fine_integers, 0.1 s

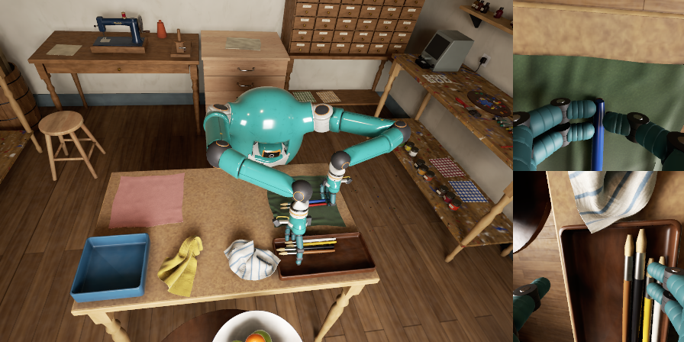R 643 6 88, 27 0 -96, -96 1 -27, 101, tips 0 -59 145, 12 58 147, -12 59 146. L 389 215 27, 0 -1 -100, 100 2 0, 6, tips 0 12 129, 12 -11 131, -12 -11 131. Base. Camera 1189 -264 1000, -71 14 -69, 13 99 7
64320,574,8756,-20626,20833,-2855,10084,0,-5948,14543,1152,5811,14671,-1151,5881,14629,38854,21466,2731,21943,22363,-63,615,0,1245,12933,1152,-1054,13054,-1151,-1107,13080,0,0,0

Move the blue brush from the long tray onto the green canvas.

64301,589,8606,-20642,20846,-2848,10055,0,-5911,14509,1152,5776,14675,-1152,5844,14635,37851,21467,2031,21953,22384,-102,0,0,857,12665,1151,-765,12890,-1151,-813,12931,-2,2,0
